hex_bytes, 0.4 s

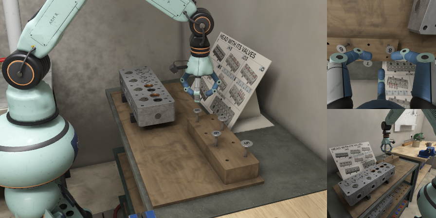R 100 503 1060, -1 100 1, 21 -1 98, 47, tips 0 -31 132, 27 15 133, -27 16 133. Base. Camera 681, -2 45 89, 100 4 0

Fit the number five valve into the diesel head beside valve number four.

4984C384D80380081AAB4800800800800800800800800800800800800
